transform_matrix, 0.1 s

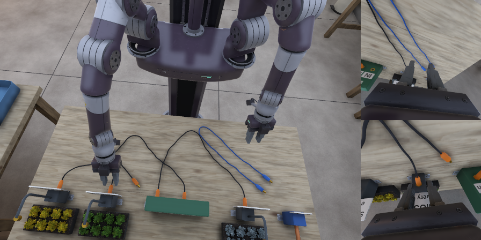R 548 -262 93, 52 4 -85, -10 99 -1, 34. L 324 302 158, 33 6 -94, -20 98 -1, 34. Base. Camera 646 -4 891, -45 -1 -89, -10 99 4
right matrix: -0.848 -0.102 0.521 0.548 -0.094 0.995 0.042 -0.262 -0.522 -0.013 -0.853 0.093; gripper: 0.034
left matrix: -0.921 -0.202 0.332 0.324 -0.193 0.979 0.061 0.302 -0.338 -0.008 -0.941 0.158; gripper: 0.034
base: 0.000 0.000 0.000

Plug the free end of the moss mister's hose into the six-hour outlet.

right matrix: -0.812 -0.391 0.434 0.530 -0.351 0.920 0.173 -0.236 -0.467 -0.012 -0.884 0.095
